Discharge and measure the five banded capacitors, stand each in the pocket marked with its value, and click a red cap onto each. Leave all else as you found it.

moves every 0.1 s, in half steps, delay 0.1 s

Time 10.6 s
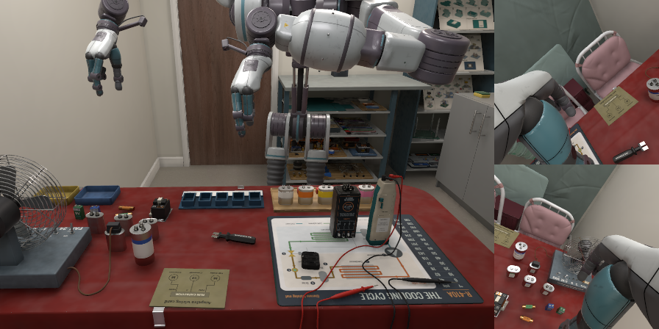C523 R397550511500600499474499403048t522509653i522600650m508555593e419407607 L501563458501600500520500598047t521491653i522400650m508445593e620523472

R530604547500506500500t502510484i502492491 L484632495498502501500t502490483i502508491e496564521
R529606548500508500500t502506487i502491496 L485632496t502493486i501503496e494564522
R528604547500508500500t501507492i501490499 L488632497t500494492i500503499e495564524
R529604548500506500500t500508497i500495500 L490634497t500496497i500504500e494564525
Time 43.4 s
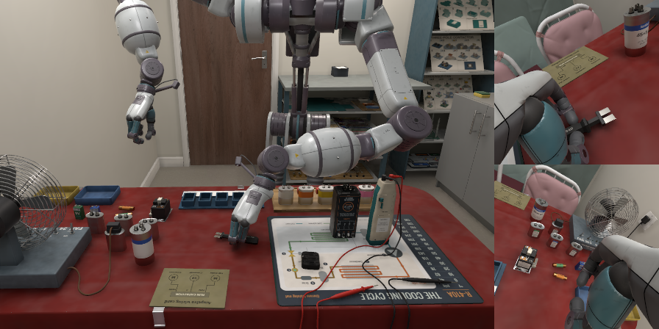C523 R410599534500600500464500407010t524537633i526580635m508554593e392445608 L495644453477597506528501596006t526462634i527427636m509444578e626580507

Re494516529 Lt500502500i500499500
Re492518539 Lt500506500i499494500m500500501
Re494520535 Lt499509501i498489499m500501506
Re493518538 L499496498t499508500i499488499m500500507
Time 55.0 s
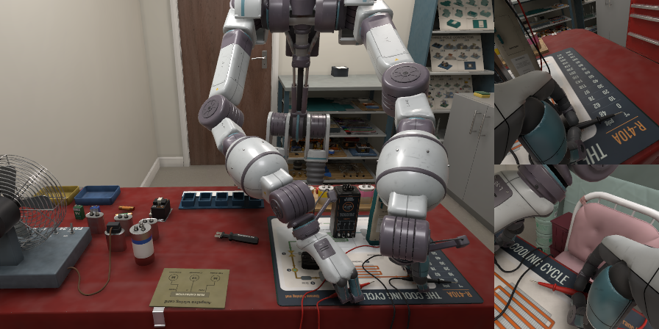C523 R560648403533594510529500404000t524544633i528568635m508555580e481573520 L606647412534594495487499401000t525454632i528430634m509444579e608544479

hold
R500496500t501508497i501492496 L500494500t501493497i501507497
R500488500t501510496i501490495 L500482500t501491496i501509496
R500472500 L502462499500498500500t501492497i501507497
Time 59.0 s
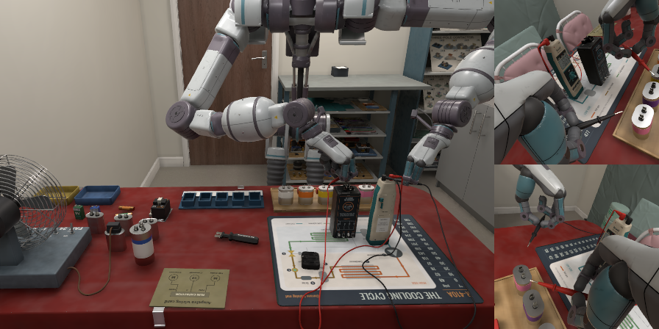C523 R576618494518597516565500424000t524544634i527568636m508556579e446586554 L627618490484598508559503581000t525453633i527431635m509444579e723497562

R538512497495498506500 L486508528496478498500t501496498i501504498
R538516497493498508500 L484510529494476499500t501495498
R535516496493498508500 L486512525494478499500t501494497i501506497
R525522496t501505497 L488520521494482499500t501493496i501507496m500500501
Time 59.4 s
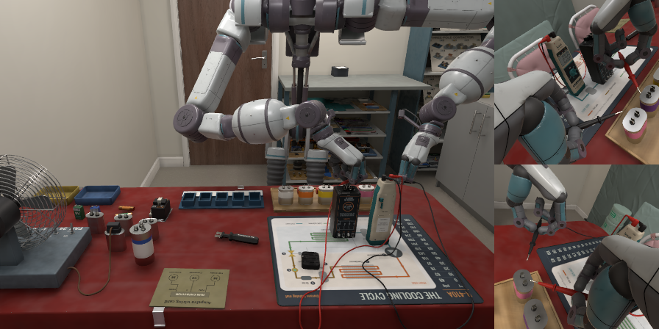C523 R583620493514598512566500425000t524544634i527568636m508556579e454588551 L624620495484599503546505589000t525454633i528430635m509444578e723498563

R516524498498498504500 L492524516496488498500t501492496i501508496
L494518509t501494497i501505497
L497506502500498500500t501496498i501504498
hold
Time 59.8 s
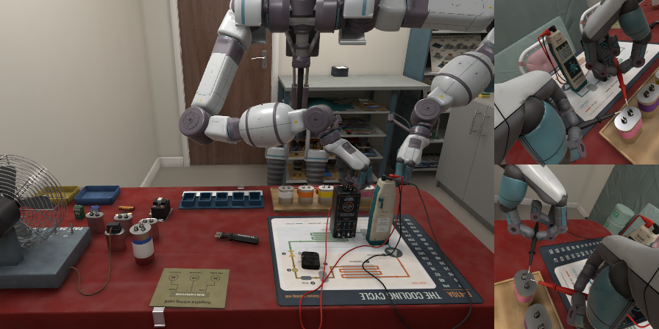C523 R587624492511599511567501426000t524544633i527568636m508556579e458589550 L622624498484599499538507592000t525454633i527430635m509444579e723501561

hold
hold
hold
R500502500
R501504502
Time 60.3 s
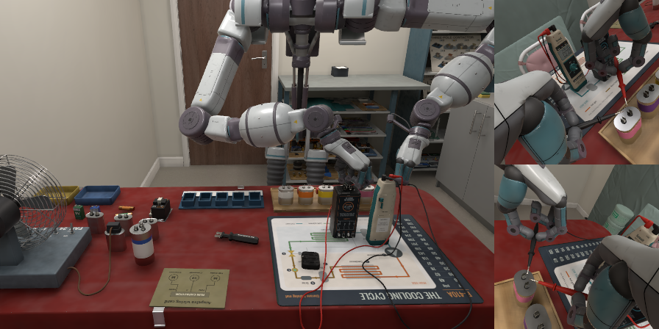C523 R587624492511599510567501426000t524544633i527568636m508556579e458589550 L622624498484599499538507592000t525454633i528430635m509444579e723501561

hold
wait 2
R501504502 L504504502
R501510504 L505510504
R501514504 L506512505
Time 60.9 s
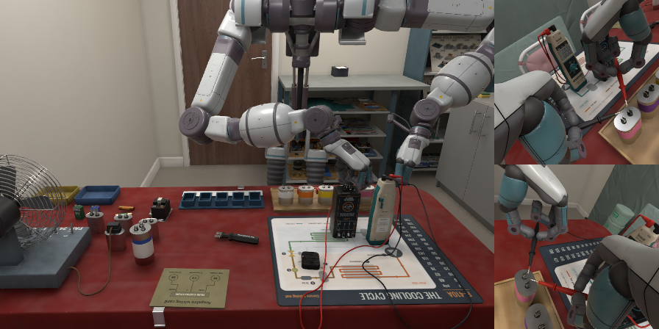C523 R587625492511599510567500426000t524544633i527568636m508556579e458589550 L622624498484599499538507592000t525454633i528430635m509444579e723501561

R502514503 L505512504
R501512502e497500502 L504512502
R501512502e497500502 L500512500
R500508500e497500502 L500508500
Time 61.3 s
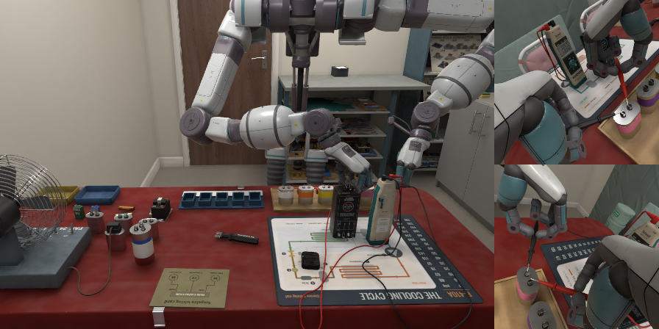C523 R587628493511599511567501426000t524544633i527568636m508556579e458590551 L623626499484599499538507592000t525454633i528430635m509444579e722501560

Re498500501
hold
R500500500
hold
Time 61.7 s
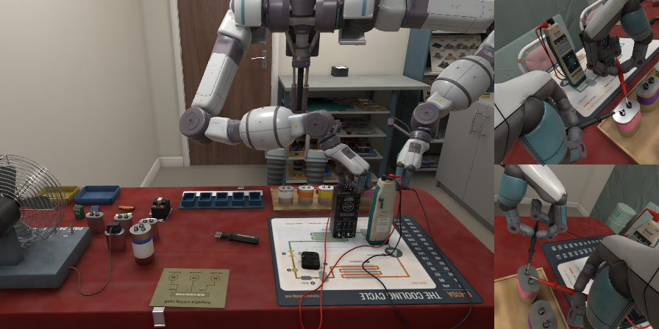C523 R587629493511599510567500426000t524544633i527568636m508556579e458590551 L623627499484599499538507592000t525454633i528430635m509444579e722502560

hold
hold
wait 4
R500502500 L500502500
hold
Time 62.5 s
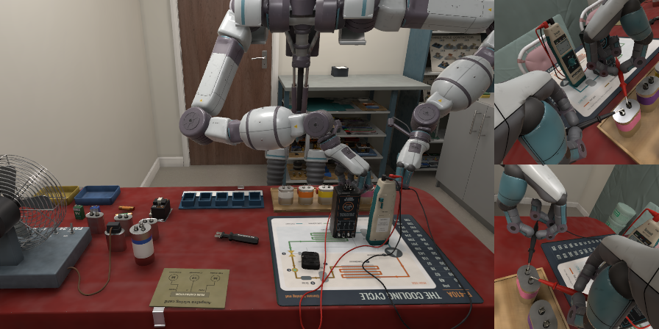C523 R587629493511599511567501426000t524544633i527568636m508556579e458590551 L623627499484599499538507592000t525454633i528430635m509444579e722502560

hold
hold
R494484502500502500500 L497484500
R485468504498506501500 L489470498499500498500
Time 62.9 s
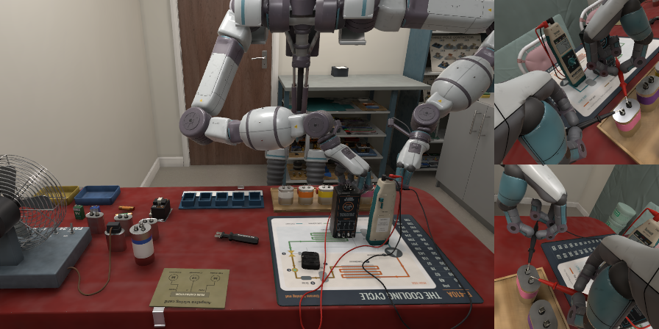C523 R587629493511599511567501426000t524544633i527568636m508556579e458590552 L623628499484599499538507592000t525454633i528430635m509444579e722502560

R460468507496512508500 L463468498495502494500
R440482513492518513500 L438480501493504490500
R428492514492522516500t501506497i501494496 L427488500492504489500t501495498
R431492512494522515500t501507497i502493496 L432490499490502490500
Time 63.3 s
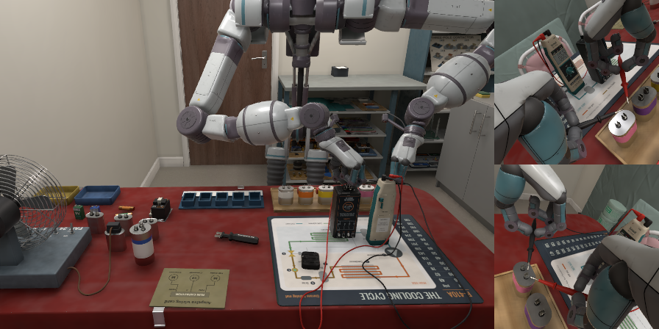C523 R580624495507599507561501421000t524544633i527568636m508556579e454590554 L617623499487599496539508592000t525454633i528430635m509444579e722504558

R446500508494518512500t501508496i502492495e476498518 L449498498492502493500e482538456
R465506506496512508500t501510496i502491495e484498512 L464504499496502495500
R482508503499506506500t501511495i501490494 L483504498498502497500
Rt501507497i501493496 L493502500
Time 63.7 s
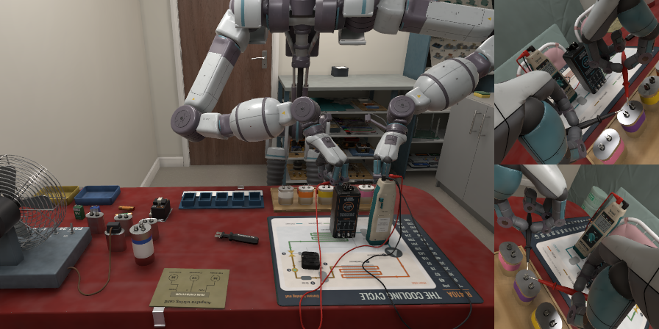C523 R569623496501600503551502414000t524544633i528567636m508556579e448590559 L607622498492599492541511591000t525454633i528430635m509444579e718511549

R500500500t501505498i501495497m500500499
hold
hold
hold
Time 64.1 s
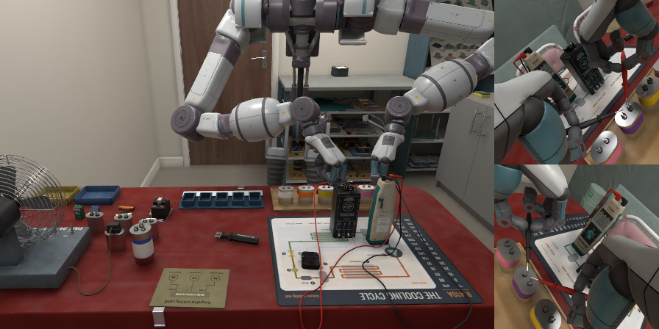C523 R568624496499600503550503413000t524545633i528568636m508556578e449590559 L606622498493599491541511590000t525454633i528430635m509444579e718512548

hold
R497506500 L502506499
R494510499 L502514499
R494514499 L503518500
R497514500 L501518502
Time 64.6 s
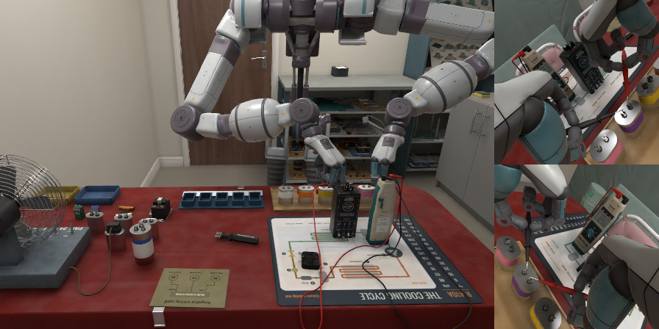C523 R567625496499600503550503413000t524545633i528568636m508556578e448590560 L606624498493599491541511590000t525454633i528430635m509444579e718513548

L500512500
R500504500
hold
hold
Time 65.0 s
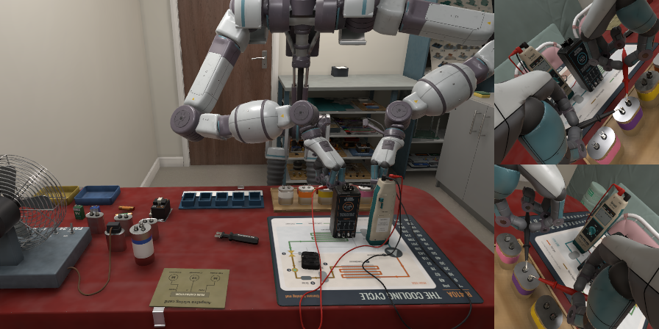C523 R567627496499600503550503413000t525545633i528568636m508556578e448590561 L606626498493599491541511590000t525454633i528430635m509444579e717514547

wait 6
R500502500
hold
hold
hold
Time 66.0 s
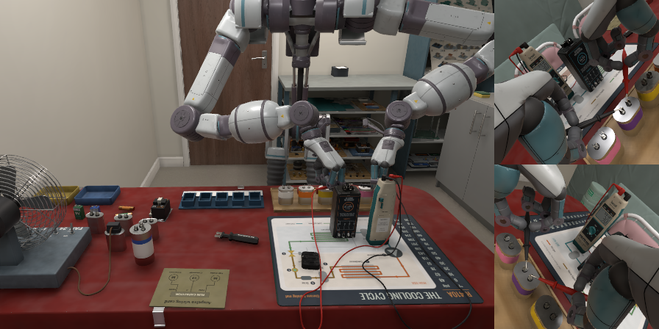C523 R567627496499600503550503413000t525545633i528568636m508556578e448590561 L606626498493599491541511590000t525454633i528430635m509444579e717514547

hold
R497484500498500501500 L497486500
R490470500497500502500 L489472498
R470468500489496506500 L466472498496502498500
R450480503484494509500 L442486499493504498500
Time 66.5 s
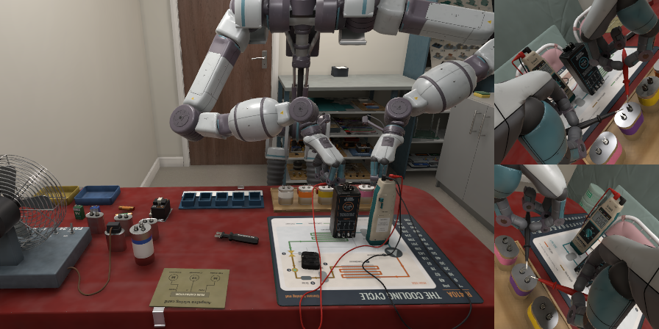C523 R566624496499600502550502413000t525545633i528568636m508556578e447589560 L605623498493599491541511590000t525454633i528430635m509444579e717513548

R440486503482492509500i501494497m500500501 L430494500493506498500
R443490500484494509500e446472521 L433498498493504498500
R456498501486496508500e458478517 L449502498494504499500
R471504502489496506500 L466508498
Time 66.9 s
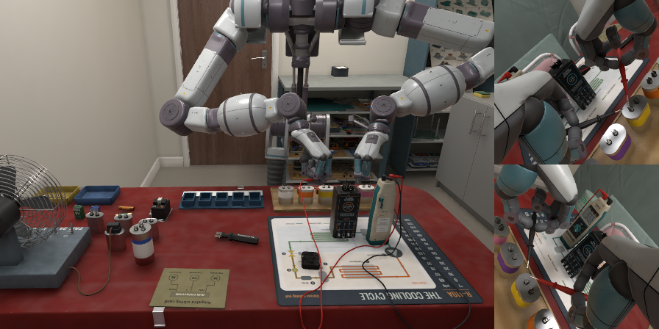C523 R554620496492599489554495416000t525545633i528568636m508556579e437585564 L592621497494599487544515588000t525454633i528430635m509444579e712521540

R487506502 L486508501497502500500e488512481
hold
hold
hold
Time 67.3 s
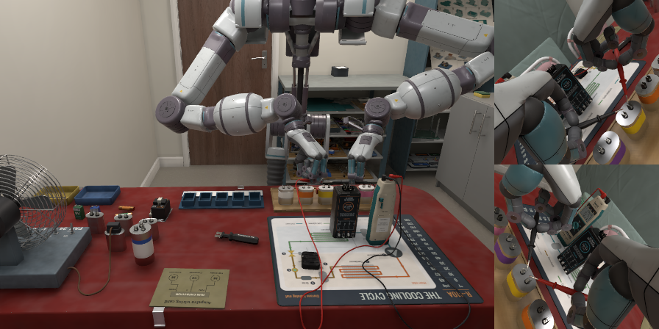C523 R551621496491598485555493417000t525545633i528568636m508556579e433583566 L589622497494599485545516588000t525454633i528430635m509444579e709525536

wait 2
R499506498 L499506498
R498514497 L500514497
R497518500 L502518499
R500516500 L502516499
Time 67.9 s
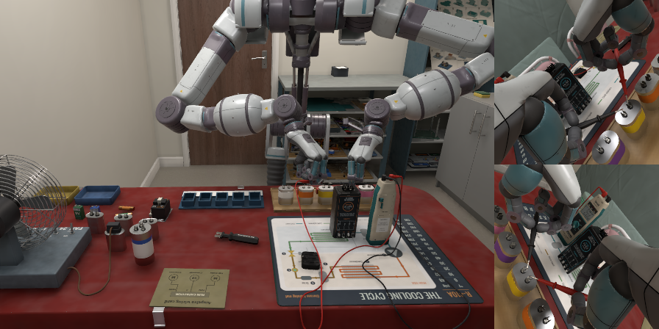C523 R551622495491598485555493417000t525545633i528568636m508556579e433583566 L589623497494599485546516588000t525454633i528430635m509444579e709525535

R500508500
L500504500
hold
hold
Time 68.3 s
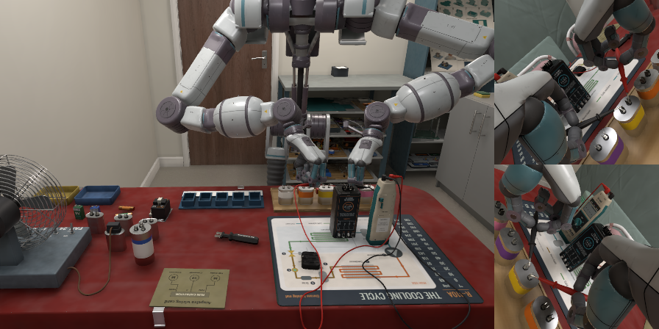C523 R551624495491599485555493417000t525544633i528568636m508556579e433583567 L589625497494599485545516588000t525454633i528430635m509444579e709526535

hold
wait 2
R500502500
hold
hold
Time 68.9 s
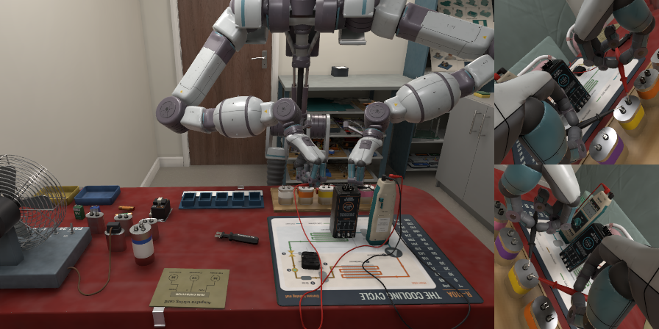C523 R551625495491599485555493417000t525544633i528568636m508556579e433584567 L589626497494599485545516588000t525454633i528430635m509444579e709526535

hold
hold
hold
hold
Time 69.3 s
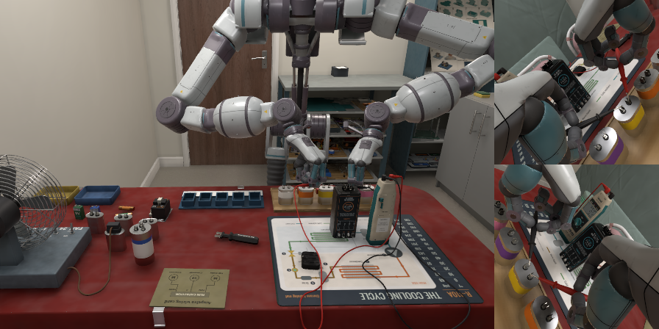C523 R551625495491599485555493417000t525544633i528568636m508556579e433584567 L589626497494599485545516588000t525454633i528430635m509444579e709526535

hold
R497484500498500501500 L494484502499498498500
R490470500497498502500 L486470505496494498500
R474466499489490506500 L467468512488486497500
R454478499483484508500 L448482521482478493500
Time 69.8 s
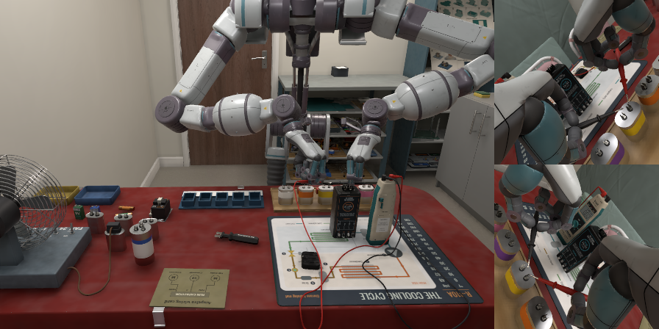C523 R550621495490598484556492418000t525544633i528568636m508556579e433583567 L587622497495598483543517589000t525454633i528430635m509444579e708527535

R446486501479482508500 L436490525480476493500t502494497i501506497e426604448
R447490500480482507500 L440492523480476493500t502493497i501507497e417604452
R460498500485486506500 L452498519482480493500t501491496i501508496e429590466
R473504498491490504500 L468504514486486495500t501490495i501509495e443568480
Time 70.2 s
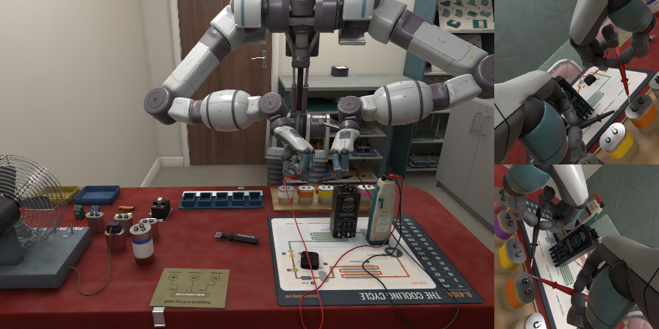C523 R540618495488595470565485426000t525544633i528568636m508556579e422576571 L578619500501596472531526591000t526454633i528430635m509444579e696544527

R488508501 L484508509t502489495i502510495
R496500498498498501500 Lt502491496i502508496
Lt501494497i501505497m500500499
R500500500 Lt501496498i501504498
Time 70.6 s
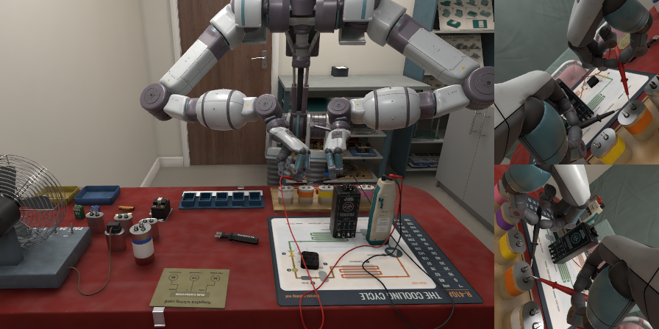C523 R537618494487593466569484430000t525544633i528568636m508556579e418572574 L574620502505594466526531591000t526453633i528430636m509444579e689552524

hold
hold
hold
hold
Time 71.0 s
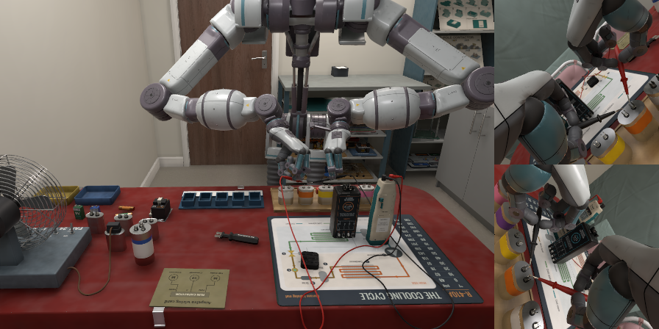C523 R537618494487593466569484430000t525544633i528568636m508556579e418572574 L574620502505594466526531591000t526453633i528430636m509444578e689552524

hold
R500506497 L500504497
R499510496 L500510497
R499514496 L502514499
R499512498499500498500 L502514499
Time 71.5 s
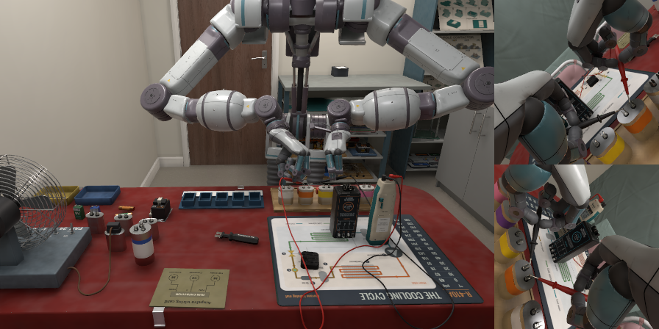C523 R537620494487593466569484430000t525544633i528568636m508556579e418573574 L574621502505594466526531591000t526453633i528430636m509444578e689553524

R500510500
L500504500
hold
hold
hold
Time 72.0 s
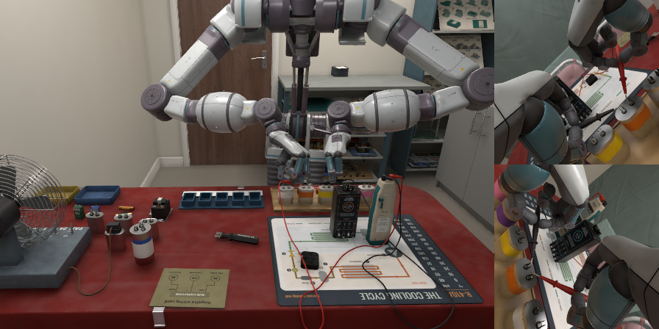C523 R537621494487593465569483430000t525544633i528568636m508556579e418573575 L574623502505594466526531591000t526454633i528430636m509444578e689553525

hold
hold
hold
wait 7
R490484500500498500500e487482492 L488484501497498500500
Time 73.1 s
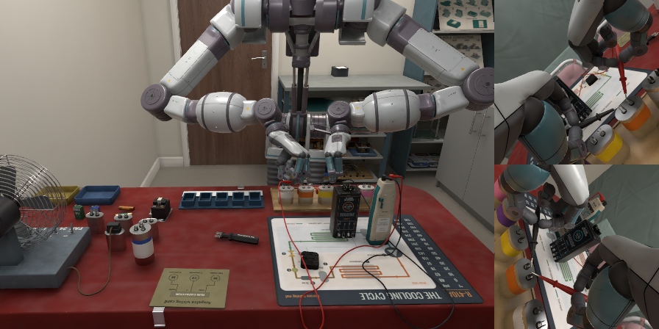C523 R537621494487593465569483430000t525544633i528568636m508556579e418573575 L574623502505594466526531591000t526454633i528430636m509444578e689553525

R478470497500494500500 L472470503496496501500
R450474493500486500500 L445472506491494502500t500495497i500505497m500500501e441546474
R431492492503480500500 L424488509488494501500e413570470
R430506493503480500500 L424504509487494500500e412572476
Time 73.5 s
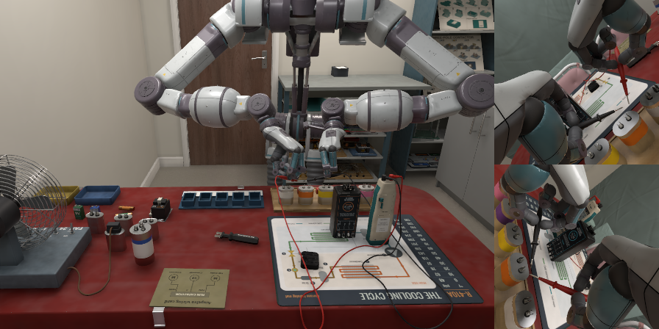C523 R531617493489593464573483434000t525544633i528568636m508556579e413567575 L567618502505593463523535591000t526454633i527430636m509444578e684557523

R448512494502486499500t501507497i501493496 L443510508492494499500t501494497i501506497e432556489
R475506496t501508496i501492495 L472506503t501493496i501507496e464528495
R494504499502498499500t501507497i501493496 Lt501495498i501504498
Rt501505498i501495497 L503502500498500501500
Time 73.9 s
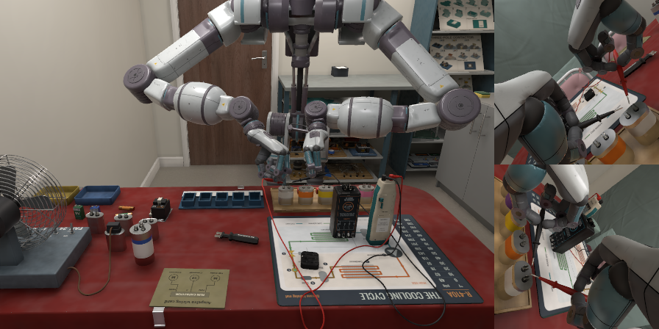C523 R522619492493593464579483440000t525544633i528568636m508556579e404556578 L557620503507591459520539590000t526454633i527430636m509444579e670568519

hold
hold
hold
hold
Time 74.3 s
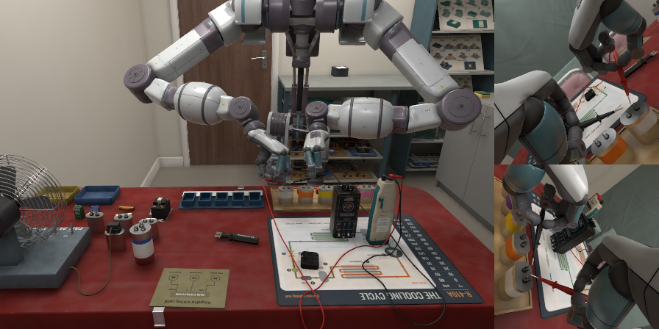C523 R522619492493593465579484440000t525544633i528568636m508556579e404556578 L557620503506591458520540589000t526454633i527430636m509444579e670569519

hold
L500500500
hold
R497504500 L498506501
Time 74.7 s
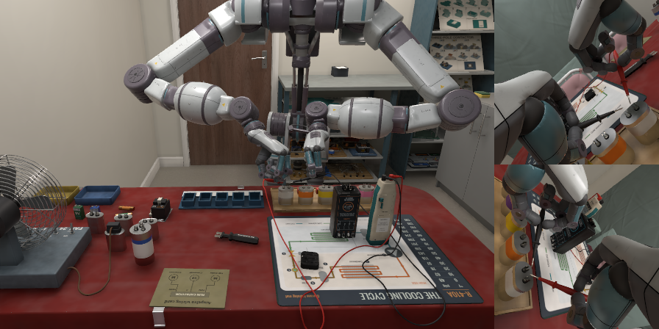C523 R522619492493593465579484440000t525544633i528568636m508556579e404556578 L558620503506591458520540589000t526454633i527430636m509444579e670569519

R496510498 L498512501
R496514498 L501516502
R500514500 L501514502
hold
